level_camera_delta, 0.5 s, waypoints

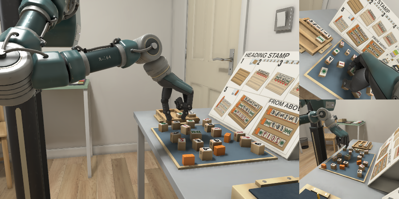R 82 189 680, -1 100 2, 96 0 30, 17, tips 15 24 124, 15 69 126, 6 44 74, -10 40 66, -21 39 59. Base. Camera 263, 0 20 98, 100 0 0

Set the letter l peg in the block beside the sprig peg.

R493511467499498500499t500499500i500500499m499500500r500500499l500500499 B500500500
